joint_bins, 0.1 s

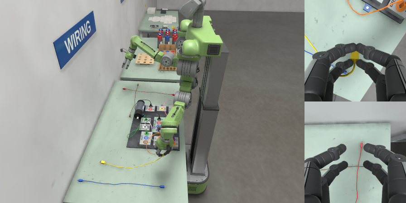R joints 20 -17 95 40 47 -116 111, 568 -337 1068, 41 0 -91, 0 -100 0, 30, tips 18 -23 147, 18 23 146, -18 23 147, -18 -23 147. L joints 75 -33 96 41 75 -153 19, 207 508 962, 11 -22 -97, -90 -44 0, 0, tips 18 7 142, 18 -5 142, -18 -11 147, -18 10 147. Torso joints 764. Base. Camera 199 1337 1925, 6 -80 -59, -100 -8 0

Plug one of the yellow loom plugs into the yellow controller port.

128 128 128 128 128 128 128 61 128 128 128 128 128 128 128 128 128 128 128 128 129 128 128 133 140 122 157 17 128 129 128 128 127 129 128 126 129 128 130 129 128 128 128 128
